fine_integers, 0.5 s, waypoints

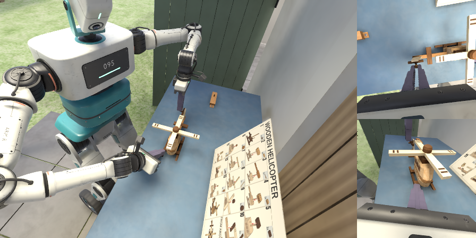R 398 15 24, 2 82 -57, 100 -2 1, 0. L 334 240 104, 3 -2 -100, 32 -95 2, 10. Base. Camera 691 -408 733, -35 63 -69, 82 57 11
39848,1510,2412,-16560,-16328,-8768,0,33360,24029,10392,30779,5124,377,1043,0,0,0

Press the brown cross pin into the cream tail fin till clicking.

39727,1322,1548,-16696,-16401,-8540,28,33321,24062,9121,30545,5193,301,39,-1,-1,0
